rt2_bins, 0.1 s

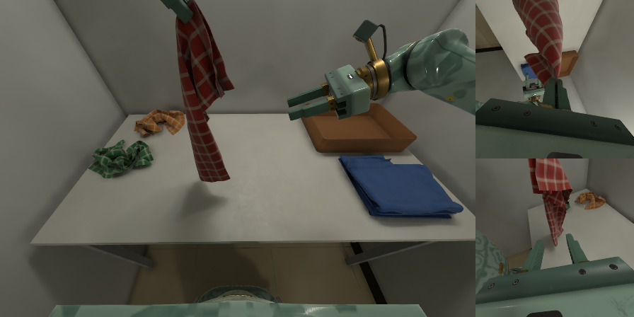R 469 -126 363, 14 87 -47, 99 -16 0, 44. L 507 87 520, 30 -59 -75, 91 -7 42, 2. Base. Head 0 49. Camera 151 0 554, 66 0 -75, 0 -100 0

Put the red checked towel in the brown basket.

0 128 128 128 128 128 128 153 128 128 128 128 128 128 250 128 128 128 128 128
